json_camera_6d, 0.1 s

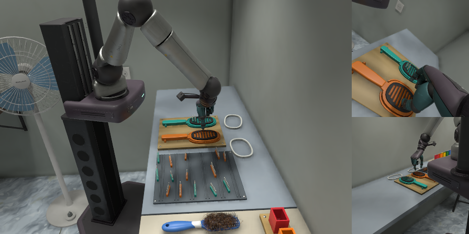R 109 22 1105, 6 87 50, -6 -49 87, 33, tips 15 14 124, 15 80 125, 7 43 74, -10 40 65, -21 39 59. Base. Camera 647, -6 -87 -49
{"arm": {"position": [0.109, 0.022, 1.105], "rotation": [-0.997, 0.080, -0.019, -0.056, -0.494, 0.868], "gripper": 0.033, "thumb": [0.015, 0.014, 0.124], "index": [0.015, 0.080, 0.125], "middle": [0.007, 0.043, 0.074], "ring": [-0.010, 0.040, 0.065], "little": [-0.021, 0.039, 0.059]}, "base": [0.000, 0.000, 0.000]}

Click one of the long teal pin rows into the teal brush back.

{"arm": {"position": [0.121, 0.055, 1.049], "rotation": [-0.995, 0.091, -0.041, -0.081, -0.492, 0.867], "gripper": 0.033, "thumb": [0.015, 0.014, 0.124], "index": [0.015, 0.080, 0.125], "middle": [0.007, 0.043, 0.073], "ring": [-0.010, 0.040, 0.066], "little": [-0.021, 0.039, 0.060]}, "base": [0.000, 0.000, 0.000]}
